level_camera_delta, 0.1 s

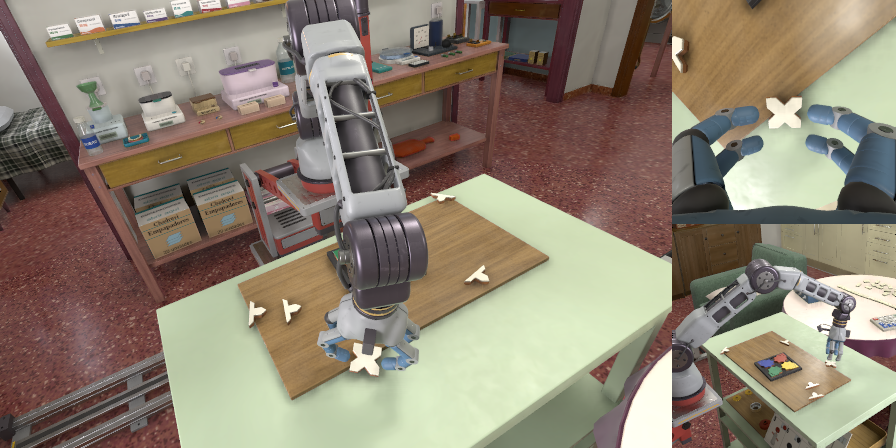R -14 511 385, -13 97 22, 97 17 -18, 48, tips 18 -32 131, 18 31 131, -18 32 131, -18 -32 131. Base. Camera 557, -7 57 82, 99 12 0

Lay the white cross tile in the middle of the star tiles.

R500502501500500500500t500500500i500500500m500499500r500500500
